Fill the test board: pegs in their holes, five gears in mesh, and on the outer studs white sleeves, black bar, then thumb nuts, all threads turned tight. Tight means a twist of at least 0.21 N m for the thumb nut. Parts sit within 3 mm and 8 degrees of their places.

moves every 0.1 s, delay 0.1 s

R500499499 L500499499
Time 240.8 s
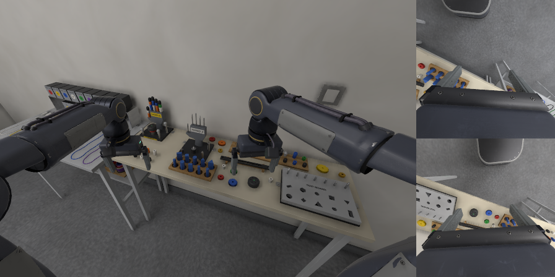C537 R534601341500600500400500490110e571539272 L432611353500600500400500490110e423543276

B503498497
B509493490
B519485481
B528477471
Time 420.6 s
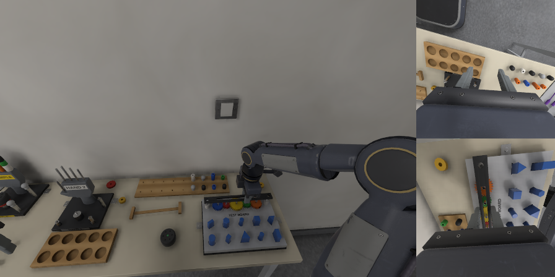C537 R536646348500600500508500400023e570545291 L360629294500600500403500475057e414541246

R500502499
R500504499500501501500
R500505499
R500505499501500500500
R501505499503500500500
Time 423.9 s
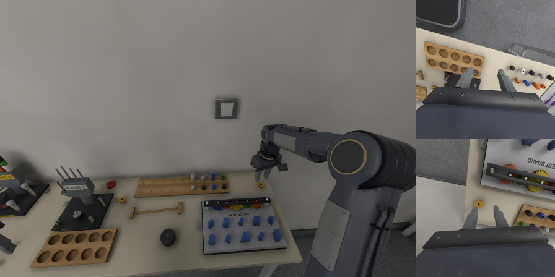C537 R559646373499600499402499479036e567553305 L360629294500600500403500475057e414541246

R506527506501511499500
R502522501
R500512499
hold
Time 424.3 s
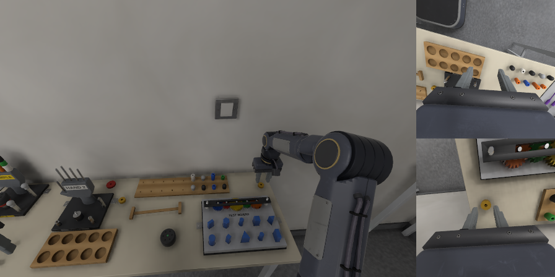C537 R561657375500600500400500493036e566556309 L360629294500600500403500475057e414541246

hold
hold
hold
R501506499
R500512499
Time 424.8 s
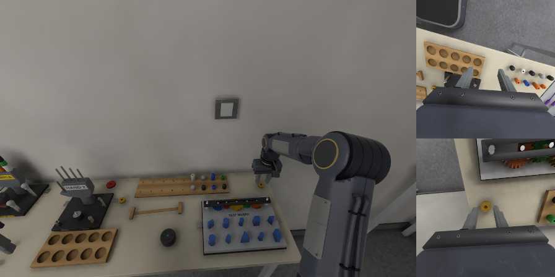C537 R561657376500600500400500493036e566556309 L360629294500600500403500475057e414541246

R500515499
R500513499500500500464
R501507498
hold
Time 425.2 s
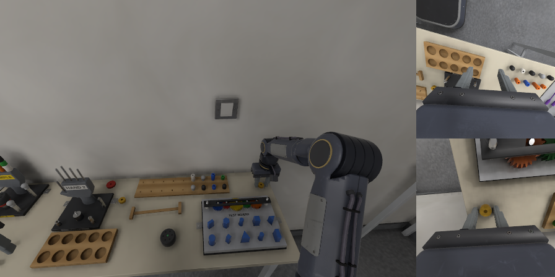C537 R561663375500600500400500493029e566558312 L360629294500600500403500475057e414541246

hold
R500497500
R500488500
R500476500
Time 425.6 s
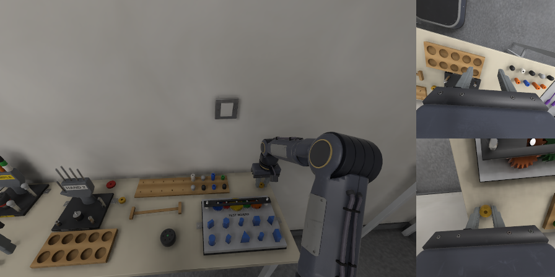C537 R561662375500600500400500493027e566558312 L360629294500600500403500475057e414541246

R501465499500499500500
R500461496500494500500
R499465490500480500500
R499473484500465500500
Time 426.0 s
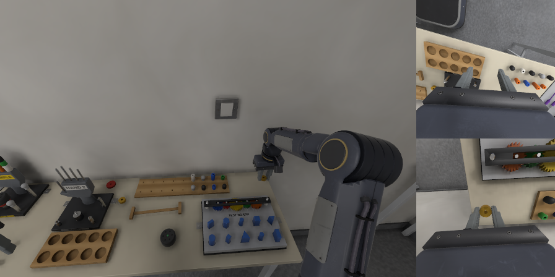C537 R561646374500600500402500479027e567552304 L360629294500600500403500475057e414541246

R499485481499458500500
R499492481499456501500
R499495480500455500500
R499497480500455500500
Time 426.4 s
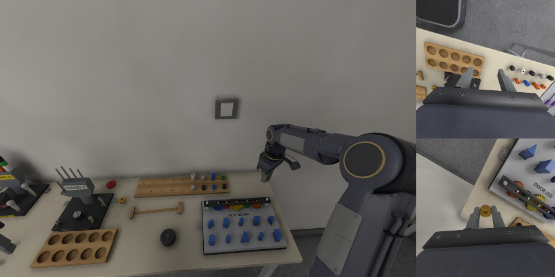C537 R560642367500600500428499431027e571549298 L360629294500600500403500475057e414541246

R498498480500455500500
R498500480500456500500
R498500480500455500500
R499502479499455500500
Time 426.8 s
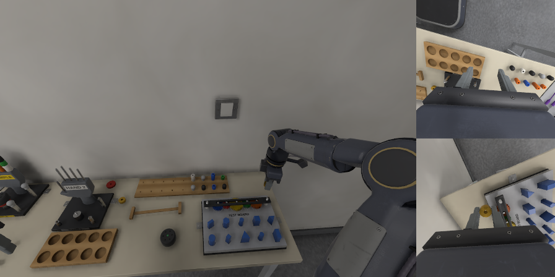C537 R559642358500600500486500401027e575547292 L360629294500600500403500475057e414541246

R499503480499457500500
R499505482500460501500
R499507486500469501500
R500507491500481500500
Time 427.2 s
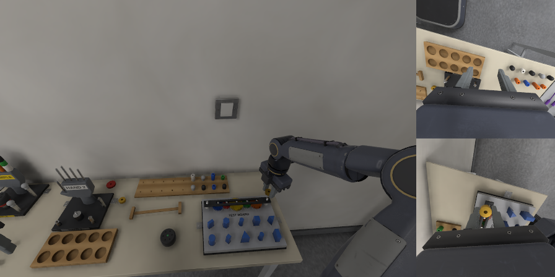C537 R559644351500600499545499411027e578546287 L360629294500600500403500475057e414541246

R500505496500490500500
hold
hold
hold
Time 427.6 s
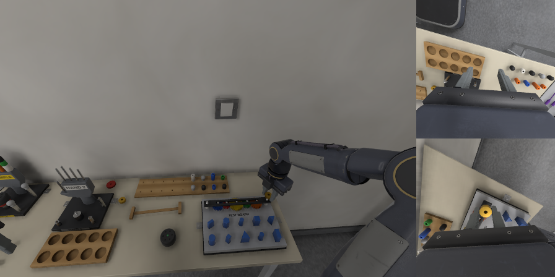C537 R559645350500600499556499417027e579546286 L360629294500600500403500475057e414541246

R500500499
R500502499
R500504499
R501504499
R501504499
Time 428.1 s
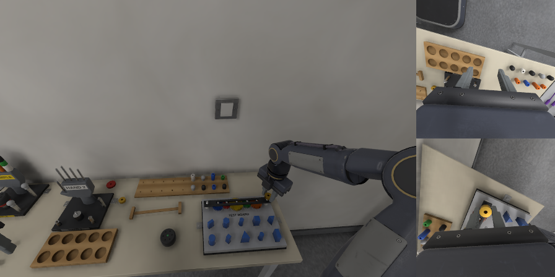C537 R559647350500600499556499417027e579546287 L360629294500600500403500475057e414541246

R500504499
R500503499
hold
hold
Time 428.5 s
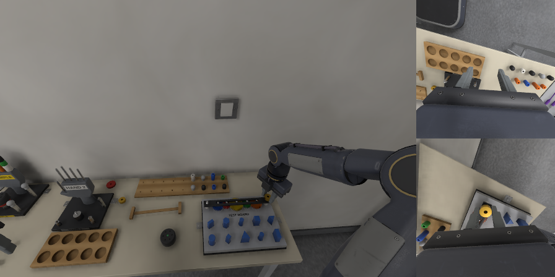C537 R558648349500600499556499417027e579547287 L360629294500600500403500475057e414541246

hold
hold
R500500499
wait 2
R500500499501524500500
R500501499501548500500
R500501499500559500500
R500501499500560500500
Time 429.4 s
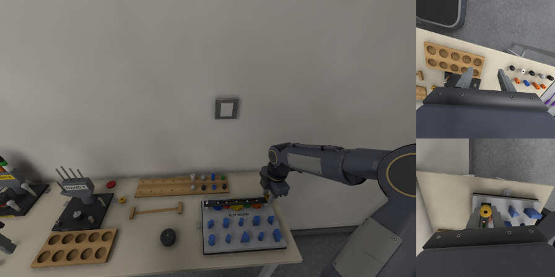C537 R559648350500600500515500401027e577546287 L360629294500600500403500475057e414541246

R500501499500560500500
R500501499500559500500
R500501499500559500500
R500501499500559500500
